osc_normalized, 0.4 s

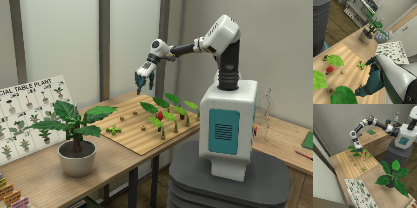R 460 -423 207, 6 0 -100, 32 95 1, 57, tips 15 -2 125, 15 96 125, 6 43 74, -10 41 66, -22 39 59. Base. Camera -68 1067 823, 27 -88 -40, -95 -32 6

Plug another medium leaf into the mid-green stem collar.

[-0.036, -0.333, -0.432, 0.006, 0.032, -0.081, -0.18, 0.000, 0.000, 0.000, 0.000, 0.000, 0.000, 0.000, 0.000, 0.000, 0.000, 0.000, 0.000, 0.000, 0.000, 0.000, 0.000, 0.000, 0.000]
